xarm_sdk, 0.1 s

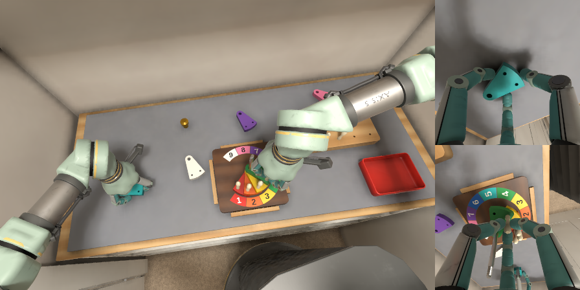R 424 -4 126, 3 5 -100, -57 82 2, 10, tips 0 -13 147, 11 6 147, -12 7 146. L 539 368 26, 0 0 -100, -30 -95 0, 47, tips 0 32 146, 27 -16 146, -27 -16 146. Base. Camera 284 151 683, 43 -9 -90, -30 -95 -5
right.set_servo_cartesian([423.8, -4.4, 126.0, 178.7, 3.1, -145.4])
right.set_gripper_position(62)
right.move_thumb(0.0, -12.7, 146.8)
right.move_index(11.4, 6.4, 146.5)
right.move_middle(-11.9, 6.9, 146.5)
left.set_servo_cartesian([538.8, 368.4, 26.3, -179.8, 0.0, -17.6])
left.set_gripper_position(282)
left.move_thumb(0.0, 31.6, 146.2)
left.move_index(27.3, -15.8, 146.3)
left.move_middle(-27.2, -15.9, 146.4)
base.move(0.0, 0.0, 0.0)

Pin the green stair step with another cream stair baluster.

right.set_servo_cartesian([423.9, -4.4, 125.2, 178.6, 3.1, -145.4])
right.set_gripper_position(105)
right.move_thumb(0.0, -17.7, 146.3)
right.move_index(15.4, 8.8, 146.0)
right.move_middle(-15.9, 9.4, 146.0)
left.set_servo_cartesian([539.0, 368.3, 26.3, -179.7, 0.1, -17.6])
left.set_gripper_position(180)
left.move_thumb(0.0, 27.6, 146.2)
left.move_index(25.8, -14.7, 146.3)
left.move_middle(-25.7, -14.9, 146.4)
base.move(0.1, 0.2, 0.0)
